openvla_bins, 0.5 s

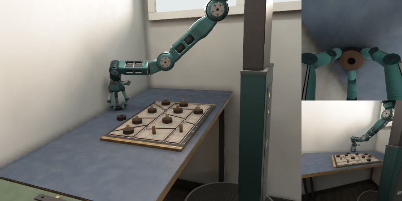R -185 34 1589, 6 96 27, 24 25 -94, 44, tips 0 -31 153, 25 14 153, -27 15 152. Base. Camera 1287, -6 -96 -27

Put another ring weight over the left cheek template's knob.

127 118 123 128 127 128 42 128 151 117 105 114 112 153 113 112 128 128 128
